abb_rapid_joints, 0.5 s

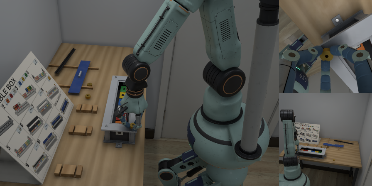R joints -22 4 132 -7 34 91, 291 122 895, 0 0 -100, 43 -90 0, 17, tips 0 -14 146, 14 9 146, -16 9 146. Torso joints 215. Base. Camera 281 896 1620, -1 -80 -59, -100 -3 6
MoveAbsJ [-21.6,4.3,132.4,-6.6,34.2,91.4], vmax, fine, tool0;
g_MoveTo 17.5;
Set_thumb [0.0,-14.4,146.1];
Set_index [14.5,9.3,145.7];
Set_middle [-16.1,9.4,146.0];
Set_torso [214.5];
Set_base [0.0,0.0,0.0];

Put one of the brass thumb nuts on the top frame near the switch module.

MoveAbsJ [-21.4,4.6,132.2,-6.9,34.0,157.7], vmax, fine, tool0;
g_MoveTo 2.5;
Set_thumb [-1.0,-0.4,139.0];
Set_index [-5.6,1.9,134.7];
Set_middle [4.4,-3.9,133.0];
Set_base [0.0,0.1,0.0];
